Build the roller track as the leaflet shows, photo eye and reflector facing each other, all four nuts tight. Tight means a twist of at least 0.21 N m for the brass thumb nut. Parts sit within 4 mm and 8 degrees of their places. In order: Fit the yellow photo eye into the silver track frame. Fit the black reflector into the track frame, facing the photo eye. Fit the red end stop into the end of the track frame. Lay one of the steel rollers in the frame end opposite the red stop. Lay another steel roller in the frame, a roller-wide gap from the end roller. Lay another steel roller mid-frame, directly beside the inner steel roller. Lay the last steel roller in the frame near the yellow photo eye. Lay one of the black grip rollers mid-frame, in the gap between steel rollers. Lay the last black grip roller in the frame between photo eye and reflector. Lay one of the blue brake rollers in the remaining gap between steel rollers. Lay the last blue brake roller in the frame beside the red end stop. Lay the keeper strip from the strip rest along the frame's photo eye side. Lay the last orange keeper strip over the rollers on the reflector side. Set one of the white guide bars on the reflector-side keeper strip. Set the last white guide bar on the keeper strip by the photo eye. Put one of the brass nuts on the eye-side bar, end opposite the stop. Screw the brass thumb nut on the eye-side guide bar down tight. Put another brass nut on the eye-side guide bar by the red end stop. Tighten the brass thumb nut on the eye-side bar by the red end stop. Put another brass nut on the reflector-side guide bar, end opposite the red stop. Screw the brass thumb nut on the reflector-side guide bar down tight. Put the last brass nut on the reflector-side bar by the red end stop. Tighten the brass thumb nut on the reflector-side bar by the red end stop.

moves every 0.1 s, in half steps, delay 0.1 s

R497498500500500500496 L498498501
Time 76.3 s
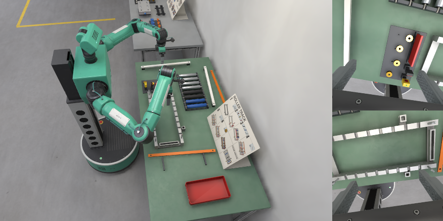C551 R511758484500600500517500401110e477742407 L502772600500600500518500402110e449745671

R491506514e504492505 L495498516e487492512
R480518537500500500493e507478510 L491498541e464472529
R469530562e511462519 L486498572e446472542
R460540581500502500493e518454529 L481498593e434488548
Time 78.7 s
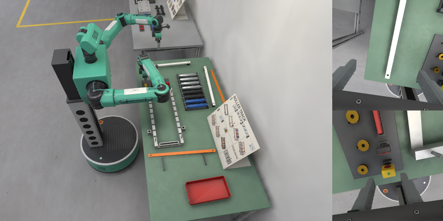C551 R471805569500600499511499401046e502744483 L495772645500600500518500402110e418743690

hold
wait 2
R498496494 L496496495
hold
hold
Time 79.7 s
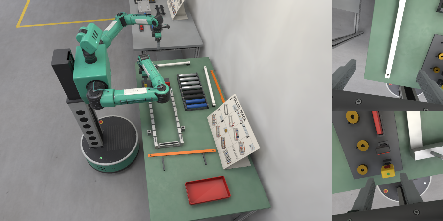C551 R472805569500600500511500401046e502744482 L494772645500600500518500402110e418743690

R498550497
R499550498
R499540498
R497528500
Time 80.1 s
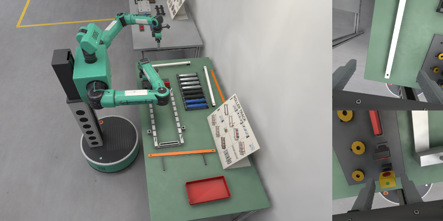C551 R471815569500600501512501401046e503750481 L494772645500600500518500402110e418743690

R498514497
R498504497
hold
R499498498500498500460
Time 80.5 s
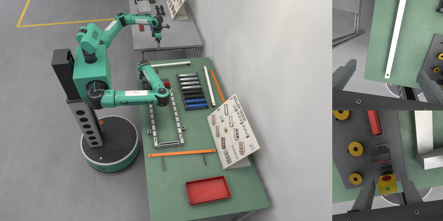C551 R471818569500600501512501401046e503752482 L494772645500600500518500402110e418743690

R499498498500498500460
R499498498500500500460
R499498498502502499473
hold
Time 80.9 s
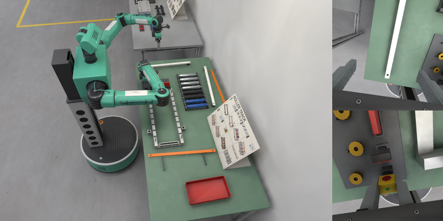C551 R471818569500600501512501401027e503752482 L494772645500600500518500402110e418743690

R499498498500500500500
hold
hold
R498478497
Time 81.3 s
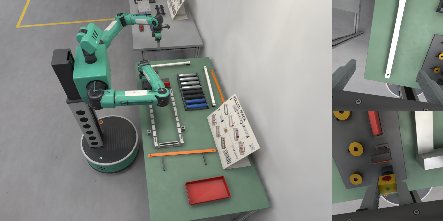C551 R471818569500600501512501401027e503752482 L494772645500600500518500402110e418743690

R498456497
R498432497
R499418491
R500406473
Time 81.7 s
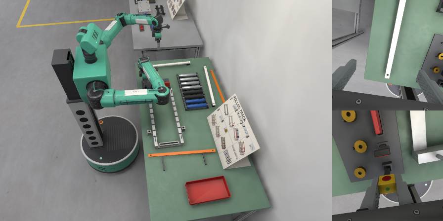C551 R471808568500600501512501401027e503748481 L494772645500600500518500402110e418743690

R503404453
R506422426
R507448404
R509476390e487490391
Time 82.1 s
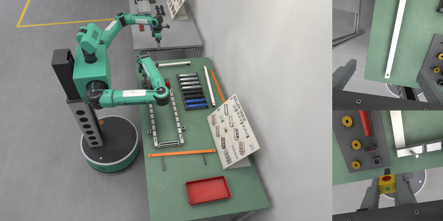C551 R473790555500600501512501401027e502738466 L494772645500600500518500402110e418743690

R509494387e482498382
R508504385
R508508385
R510508384
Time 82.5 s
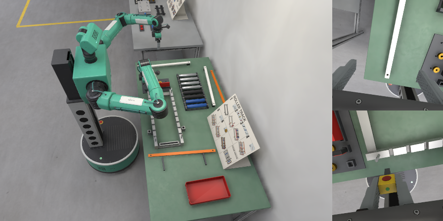C551 R475790531500600501512501401027e497738441 L494772645500600500518500402110e417743690

R510508384
R510508384e434516378
R510508384e423512383
R509506387497498500500e416512388
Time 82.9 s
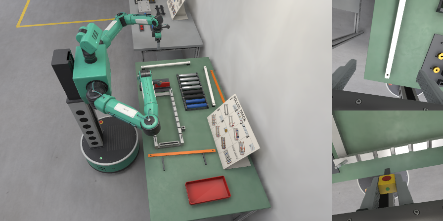C551 R478791510500600501512501401027e487741421 L494772645500600500518500402110e417743690

R509506387e407516392
R509508387e398516401
R509508387500500500500e389514408
R509508387
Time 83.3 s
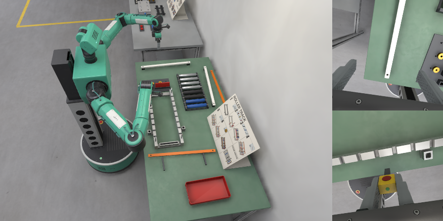C551 R480793487500600500513500401027e468744398 L494772645500600500518500402110e417743690

R509510390
R509530400
R508552415 L498498501
R504560445
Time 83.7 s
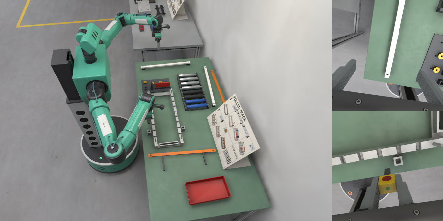C551 R482798465500600500513500401027e443747382 L494772645500600500518500402110e417743690

R502554476
R499532496
hold
hold
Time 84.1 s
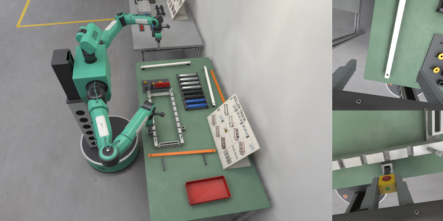C551 R483808459500600500514500401027e436749379 L495772645500600500518500402110e418743690

hold
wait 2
R498500501
R500500503
hold
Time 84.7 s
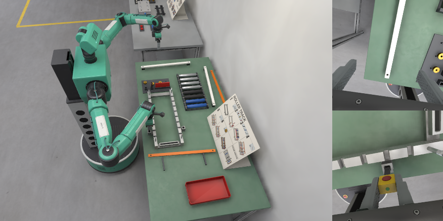C551 R483808459500600500513500401027e436749379 L494772645500600500518500402110e418743690

R498498501
hold
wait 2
R496502498
R496506498500498500500
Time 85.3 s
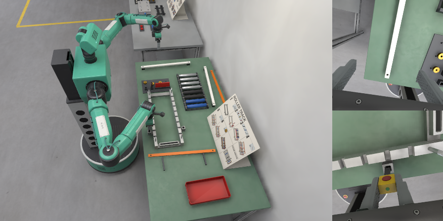C551 R483808460500600500513500401027e436750380 L494772645500600500518500402110e417743690

R497508500
R498510501
R498510501
R497510500
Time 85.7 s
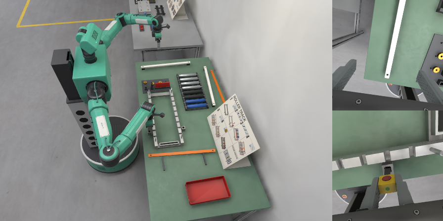C551 R483810460500600500514500401027e436750379 L494772645500600500518500402110e417743690

R497508500
R497508500
R498510501
R498510501
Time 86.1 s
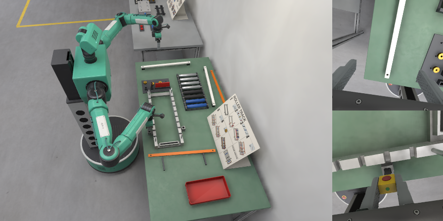C551 R483812460501600500514500401027e436750380 L494772645500600500518500402110e417743690

R498510501
R497510500
R497510500
R498510501
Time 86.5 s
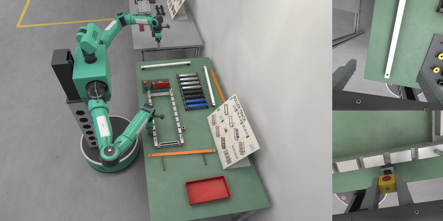C551 R483815460500600500514500401027e436751380 L494772645500600500518500402110e417743690

R498510501
R498506501
hold
hold
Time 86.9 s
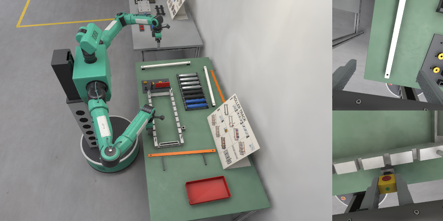C551 R483817460500600500514499401027e437751380 L494772645500600500518500402110e417743690

R498498501500500500515
R498498501500500500513
hold
hold
R499496498
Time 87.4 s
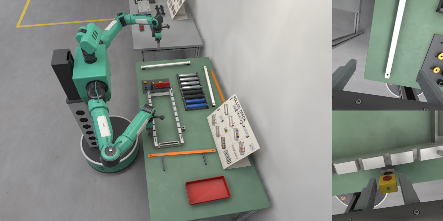C551 R483816460500600499514499401040e437751380 L494772645500600500518500402110e417743690

R499480498
R498458501
R497434510
R497422520
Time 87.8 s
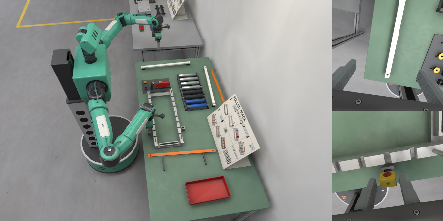C551 R483811460500600500514500401040e437750380 L494772645500600500518500402110e417743690

R499432553e560484525 Le503500498
R499454584500500500504
R500476606
R501492613500502500500
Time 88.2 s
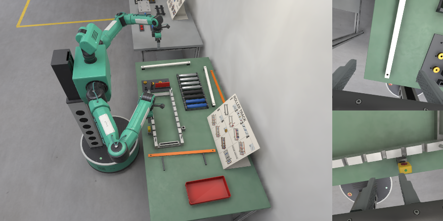C551 R483799473501600500514500401044e448748384 L494772645500600500518500402110e417743690

R499498614e622494590
R499498614e614494595
R499498614e604490603
R499498614
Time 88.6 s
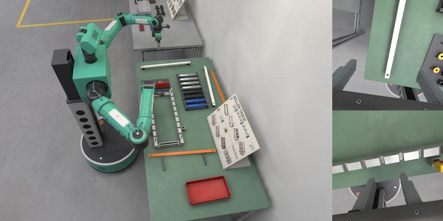C551 R483798497500600500513500401044e472746402 L494772645500600500518500402110e417743690

R499498614
R499498614
R499498612502502499500
R499498612
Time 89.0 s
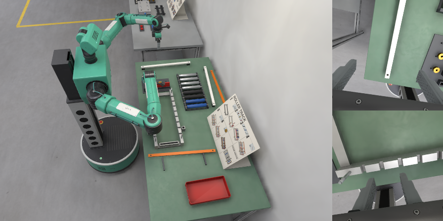C551 R483798524500600500513500401044e494745432 L494772645500600500518500402110e417743690

R499498612e544494622
R499498612500500500504e536494615
R501498613e527494616
R499500612
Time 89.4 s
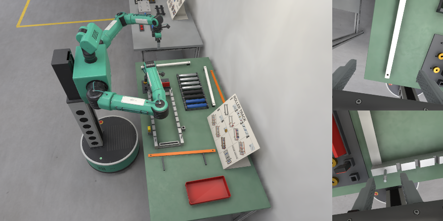C551 R483798548500600499512499401048e501744458 L494772645500600500518500402110e417743690

R501500610
R501506603503502500500
R500524572
R500538537
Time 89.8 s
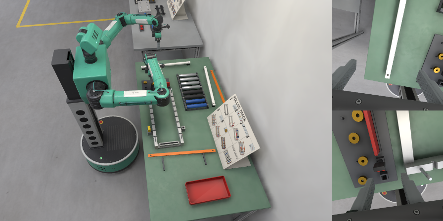C551 R483800569499600500511500401048e503745478 L494772645500600500518500402110e417743690

R501528512502500499503
R500510500
hold
R498498497502500499495
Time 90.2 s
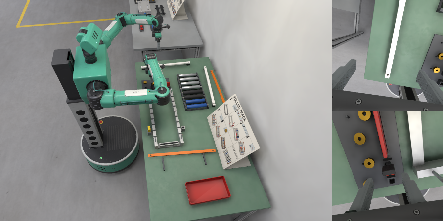C551 R483804571500600500511500401051e503747480 L494772645500600500518500402110e418743690

R500498497
hold
hold
hold
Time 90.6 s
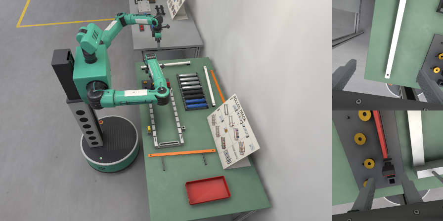C551 R484804571500600501511501401046e503747480 L494772645500600500518500402110e417743690

hold
hold
R498498497
hold
hold
R498498497
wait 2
R499520496500498500500
R501542494500496500500
R501552494500496500500
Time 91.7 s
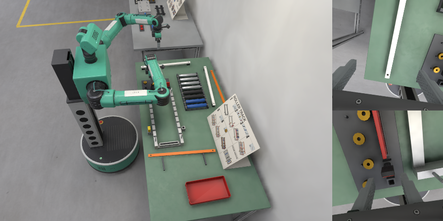C551 R484809570500600500513500401046e503750479 L494772645500600500518500402110e417743690

R500550497
R499540498
R497530500
hold
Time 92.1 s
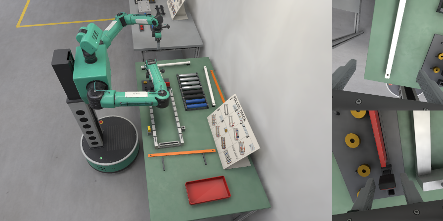C551 R484817570500600500513500401046e503755479 L494772645500600500518500402110e417743690

R498504497
hold
R499498498500500500460
R499498498500500500460
R499498498500500500462
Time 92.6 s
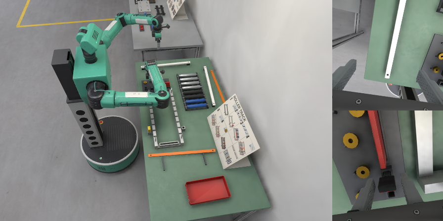C551 R484818570500600500513500401028e503755480 L494772645500600500518500402110e417743690

hold
hold
hold
R499480498
R498458497
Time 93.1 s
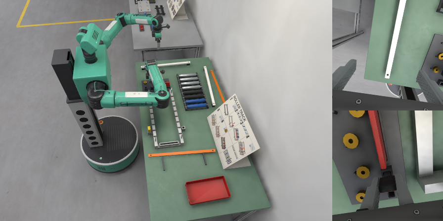C551 R484818570500600500513500401027e503755479 L494772645500600500518500402110e417743690

R503436490
R509428479
R526438451
R542456425
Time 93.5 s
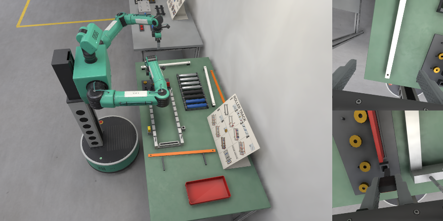C551 R487804566500600500514500401027e503747474 L494772645500600500518500402110e417743690

R551478406
R553490402
R551498404
R554498404e479496406
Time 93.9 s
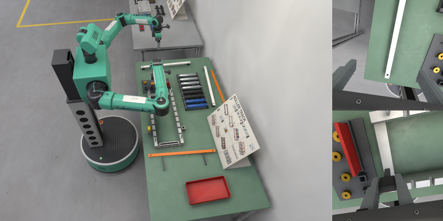C551 R498801546500600501513501401027e501747453 L494772645500600500518500402110e417743690

R554498404
R554498404
R554500404
R556498403
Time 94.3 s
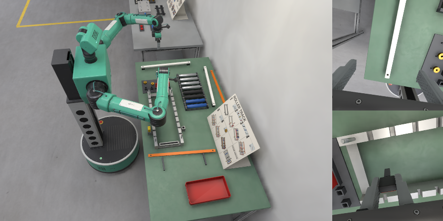C551 R510801527500600500513500401027e495746435 L494772645500600500518500402110e417743690

R556498403
R554498404
R554498404
R554496404e465498444
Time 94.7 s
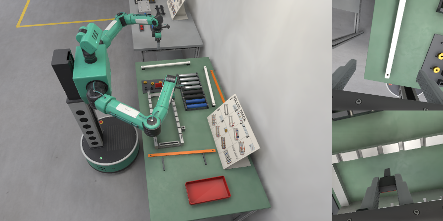C551 R522801507500600500513500401027e487747420 L494772645500600500518500402110e417743690

R553498402e466494453
R552498405
R552498405
R555496406
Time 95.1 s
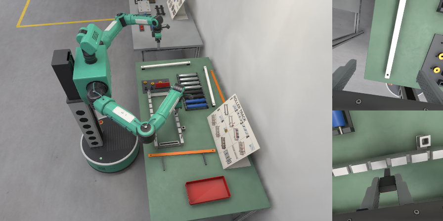C551 R532801489500600500513500401027e482747412 L494772645500600500518500402110e417744690

R552504405
R549510410
R534524438
R518534467
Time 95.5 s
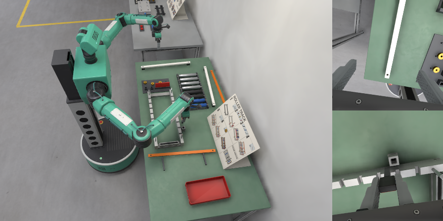C551 R543803470500600500513500401027e476748406 L494772645500600500518500402110e417743690

R505526489
hold
hold
hold
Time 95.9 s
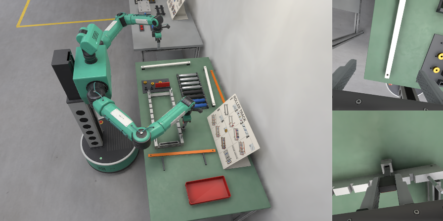C551 R544808468500600499513499401027e475750405 L494772645500600500518500402110e417743690

R500498500
hold
R498500501
R498502501502498499500
R498506501
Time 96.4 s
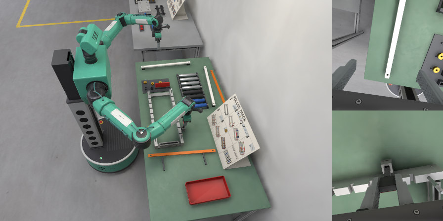C551 R544808468500600499513499401027e476750405 L494772645500600500518500402110e417743690

R498506501e505494504
R498508501e504494505
R497506500e502504503
R497510500e506508505
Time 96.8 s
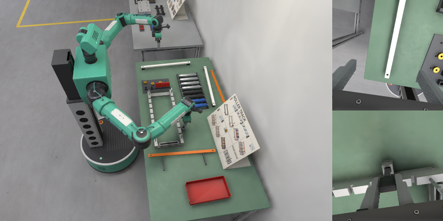C551 R544810468500600500514500401027e475750405 L494772645500600500518500402110e417743690

R499508498
R499508498
R497508500
R497510500
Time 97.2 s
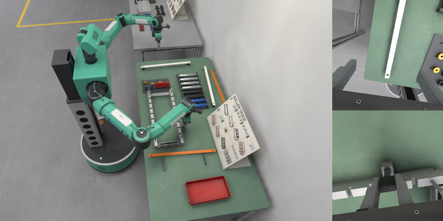C551 R544812468500600500514500401027e475751405 L494772645500600500518500402110e417743690

R500510500
R500508500
R498510501
R498510501
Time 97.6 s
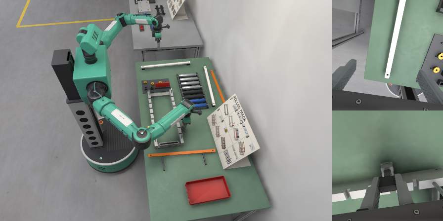C551 R544814468500600500514500401027e476751405 L494772645500600500518500402110e417743690

R500510500
R499508498
R500508500
R500506500
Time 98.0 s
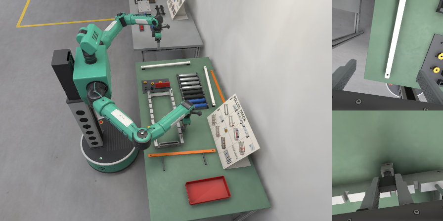C551 R544816468500600500514500401027e476752405 L494772645500600500518500402110e417743690

hold
hold
R500500500500500500514
R500500500500500500513
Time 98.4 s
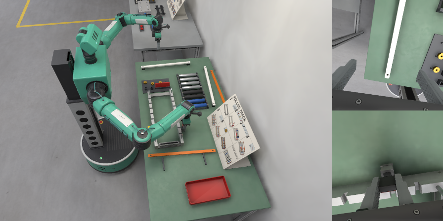C551 R544817468500600500514500401027e476753405 L494772645500600500518500402110e418743690

hold
R497498500
R497494500
R497478500
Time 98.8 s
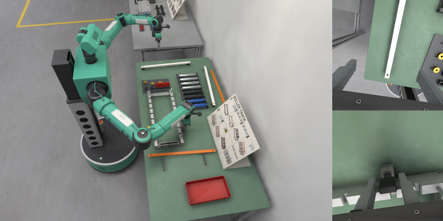C551 R544817468500600500514500401040e476753406 L494772645500600500518500402110e417743690

R497456500
R495434506
R490424517500500500503
R478432548
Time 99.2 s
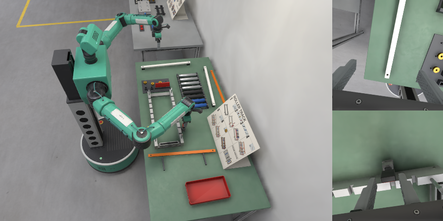C551 R544805469500600500514500401043e476749406 L494772645500600500518500402110e417743690

R466454576500500500495
R459478597
R455494602e537494545
R454502603e541494549 Le505500496
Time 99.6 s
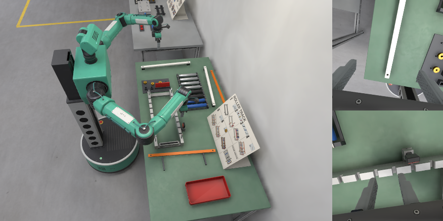C551 R536800488500600500514500401038e482747412 L494772645500600500518500402110e417743690

R454504603e540498555
R454506603e543500565
R455500604500500500503e542498568
R454502603e541502574
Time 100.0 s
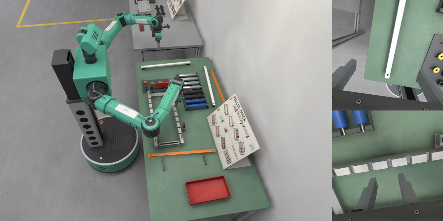C551 R528801507500600500514500401038e488746421 L494772645500600500518500402110e417743690

R456500603500500500494e538502573
R455504602e537504582
R455504602e534504584
R454504603e529502585
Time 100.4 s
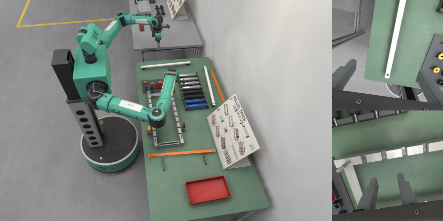C551 R519801529500600499514499401035e496746437 L494772645500600500518500402110e417743690

R454502603e526498590
R455502602
R457500601502500499497
R455502602502500499507
